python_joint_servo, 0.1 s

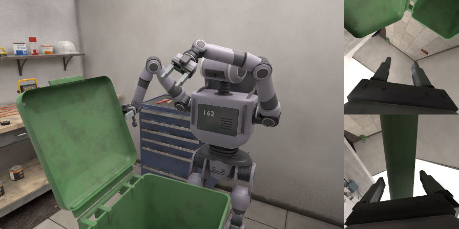R joints 152 21 126 127 114 93 33, 414 -453 1134, 98 22 1, -22 96 18, 94. L joints 151 -7 -114 58 -64 63 -98, 516 -78 1373, 79 -21 -57, -8 89 -44, 56. Torso joints 379. Camera 1294 368 1522, -83 -47 -30, -49 87 1
right.servo_j([2.655, 0.373, 2.202, 2.222, 1.988, 1.621, 0.571])
right.gripper.move(0.094)
left.servo_j([2.636, -0.121, -1.986, 1.006, -1.116, 1.102, -1.713])
left.gripper.move(0.056)
torso.move(0.379)

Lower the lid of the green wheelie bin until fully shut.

right.servo_j([2.662, 0.342, 2.233, 2.260, 1.993, 1.642, 0.505])
right.gripper.move(0.081)
left.servo_j([2.637, -0.118, -1.986, 1.009, -1.117, 1.101, -1.713])
